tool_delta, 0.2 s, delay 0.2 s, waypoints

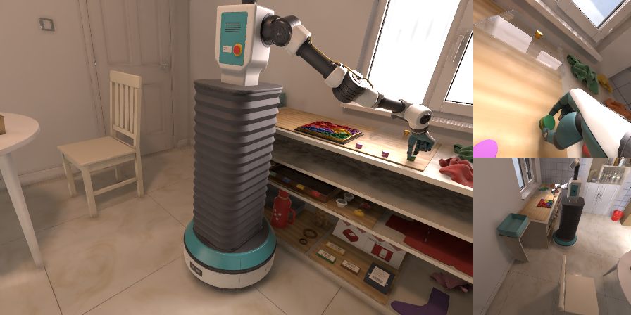R 836 378 1040, 1 100 1, 89 -2 46, 14, tips 15 25 124, 15 66 126, 7 44 72, -10 41 64, -21 39 58. Base. Camera 1215, 3 40 92, 100 -7 0

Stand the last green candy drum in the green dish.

R522491457500501499486t500509498i501492498m500500496r500500496l501501496 B500499500
